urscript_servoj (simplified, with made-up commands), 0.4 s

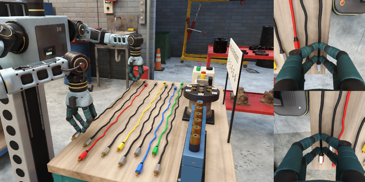R joints 46 65 -54 128 73 -96 54, 372 -234 44, 0 0 -100, 100 4 0, 0, tips 19 -3 131, 19 10 131, -19 14 131, -19 -4 131. L joints -2 75 -3 121 75 -94 31, 374 370 43, 0 0 -100, -100 -1 0, 0, tips 19 5 131, 19 -8 132, -19 -11 132, -19 7 132. Torso joints 635. Base. Camera 753 -823 417, -28 90 -34, 95 30 0
right: servoj([0.8006, 1.1271, -0.9448, 2.2332, 1.2746, -1.6803, 0.9464])
right: rq_move(255)
right: set_thumb([0.019, -0.003, 0.131])
right: set_index([0.019, 0.010, 0.131])
right: set_middle([-0.019, 0.014, 0.131])
right: set_ring([-0.019, -0.004, 0.131])
left: servoj([-0.0290, 1.3138, -0.0501, 2.1127, 1.3030, -1.6326, 0.5439])
left: rq_move(255)
left: set_thumb([0.019, 0.005, 0.131])
left: set_index([0.019, -0.008, 0.132])
left: set_middle([-0.019, -0.011, 0.132])
left: set_ring([-0.019, 0.007, 0.132])
set_torso([0.635])
set_base([0.000, 0.000, 0.0000])

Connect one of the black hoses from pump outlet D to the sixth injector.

right: servoj([0.8239, 1.1939, -0.8368, 2.2345, 1.4405, -1.6529, 0.9981])
right: set_thumb([0.019, 0.029, 0.105])
right: set_index([0.019, -0.038, 0.087])
right: set_middle([-0.019, -0.034, 0.090])
right: set_ring([-0.019, 0.039, 0.086])
left: servoj([0.0237, 1.3241, 0.0482, 2.1064, 1.4408, -1.7071, 0.6630])
left: set_thumb([0.019, -0.028, 0.105])
left: set_index([0.019, 0.039, 0.086])
left: set_middle([-0.019, 0.038, 0.087])
left: set_ring([-0.019, -0.041, 0.085])
set_base([0.000, 0.000, -0.0001])
